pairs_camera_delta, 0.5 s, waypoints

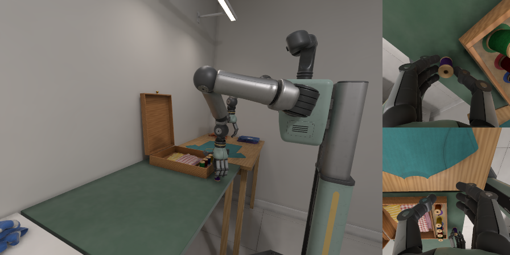R 274 49 1347, -5 99 16, 92 11 -38, 40, tips 0 -29 145, 23 28 147, 0 28 146, -23 28 147. L 144 244 999, -5 99 16, -30 -17 94, 28, tips 0 23 145, 23 -21 146, 0 -23 146, -23 -21 147. Base. Camera 437, 5 -99 -16

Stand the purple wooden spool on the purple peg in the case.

R: position x=+0 y=+0 z=+0 rotation rx=+0.0 ry=+0.1 rz=+0.0 grip=+1 thumb thumb_x=+0 thumb_y=+0 thumb_z=+0 index index_x=+0 index_y=+0 index_z=+0 middle middle_x=+0 middle_y=+0 middle_z=+0 ring ring_x=+0 ring_y=-1 ring_z=+0 | L: position x=+0 y=+0 z=+0 grip=-18 thumb thumb_x=+0 thumb_y=-11 thumb_z=-4 index index_x=+0 index_y=+5 index_z=-1 middle middle_x=+0 middle_y=+5 middle_z=-1 ring ring_x=+0 ring_y=+5 ring_z=-1 | base forward=+0 left=+0 turn_left=+0.0
